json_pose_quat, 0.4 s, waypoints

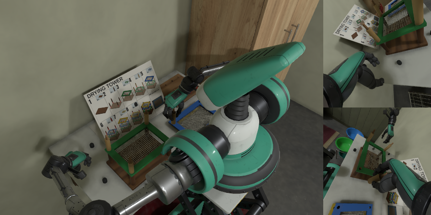R 325 -45 222, 0 0 -100, 27 96 0, 14, tips 15 31 124, 24 59 125, 6 61 125, -10 43 56, -22 41 51. L 438 390 121, 4 -4 -100, -43 90 -5, 47, tips 14 -16 124, 23 -78 125, 6 -78 125, -10 -40 66, -22 -39 59. Base. Camera -228 598 1139, 49 -50 -71, -70 -71 2
{"right": {"position": [0.325, -0.045, 0.222], "rotation": [0.000, -0.138, -0.990, -0.002], "gripper": 0.014, "thumb": [0.015, 0.031, 0.124], "index": [0.024, 0.059, 0.125], "middle": [0.006, 0.061, 0.125], "ring": [-0.010, 0.043, 0.056], "little": [-0.022, 0.041, 0.051]}, "left": {"position": [0.438, 0.390, 0.121], "rotation": [0.017, -0.221, 0.975, -0.023], "gripper": 0.047, "thumb": [0.014, -0.016, 0.124], "index": [0.023, -0.078, 0.125], "middle": [0.006, -0.078, 0.125], "ring": [-0.010, -0.040, 0.066], "little": [-0.022, -0.039, 0.059]}, "base": [0.000, 0.000, 0.000]}

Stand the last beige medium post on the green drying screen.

{"right": {"position": [0.287, 0.013, 0.216], "rotation": [0.000, -0.075, -0.997, -0.004], "gripper": 0.000, "thumb": [0.016, 0.041, 0.121], "index": [0.023, 0.053, 0.123], "middle": [0.006, 0.056, 0.123], "little": [-0.021, 0.041, 0.051]}, "left": {"position": [0.438, 0.390, 0.122], "rotation": [0.017, -0.221, 0.975, -0.026], "gripper": 0.048, "thumb": [0.015, -0.015, 0.124], "middle": [0.006, -0.079, 0.125], "little": [-0.021, -0.039, 0.059]}}
